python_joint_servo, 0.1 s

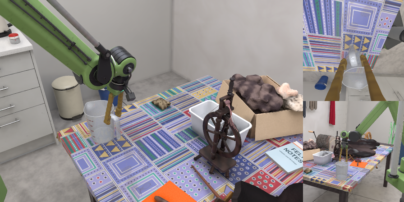R joints -50 29 143 15 94 76, 385 502 913, -25 11 -96, -43 -90 0, 46. Torso joints 266. Camera 694 -264 1494, -17 83 -53, 98 18 -2
arm.servo_j([-0.868, 0.500, 2.488, 0.256, 1.636, 1.318])
arm.gripper.move(0.046)
torso.move(0.266)

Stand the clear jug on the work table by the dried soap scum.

arm.servo_j([-0.854, 0.446, 2.413, 0.255, 1.639, 1.305])
